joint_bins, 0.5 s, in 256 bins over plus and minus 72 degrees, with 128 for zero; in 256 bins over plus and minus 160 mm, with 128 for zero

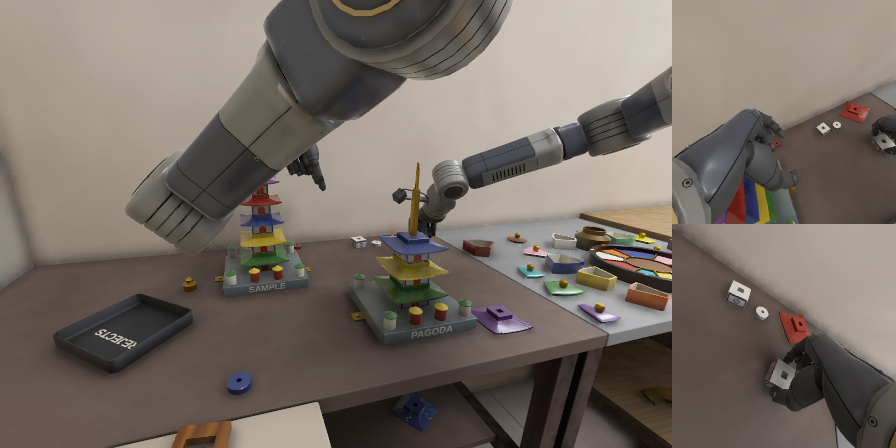R joints 26 73 -110 77 36 -58 86, 582 -113 19, 0 0 -100, 99 -17 0, 21, tips 15 22 124, 16 71 125, 6 44 63, -10 42 56, -22 42 51. L joints 40 58 -55 88 52 -75 32, 596 152 212, -1 -37 -93, -100 5 -1, 38, tips 15 -10 124, 15 -83 125, 6 -43 74, -10 -40 66, -22 -39 59. Torso joints 561. Camera -125 319 334, 92 -27 -29, -28 -96 1

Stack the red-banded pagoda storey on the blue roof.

129 130 130 131 130 126 126 84 127 112 130 127 144 130 128 127 130 128 128 129 128 127 129 120 122 124 128 120 134 133 78 128 126 128 128 131 128 128 128 128 128 129 128 128 128 128 128
